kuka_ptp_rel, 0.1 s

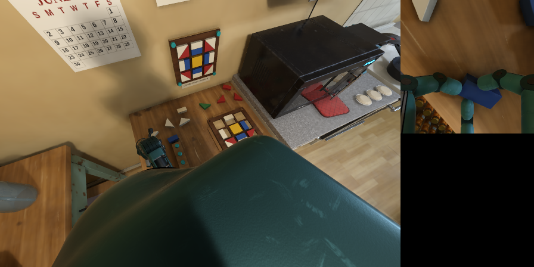R joints 13 -1 117 15 -79 158, 424 -50 12, 0 0 -100, -98 -20 0, 28, tips 0 -17 132, 21 12 137, -21 12 137. Torso joints 726. Base. Head -46 62. Camera 74 -46 742, 32 -33 -89, -72 -69 0

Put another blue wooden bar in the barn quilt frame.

PTP_REL {A1 0.00, A2 0.22, A3 0.65, A4 -0.04, A5 -0.84, A6 0.23}
GRIP(12.7)
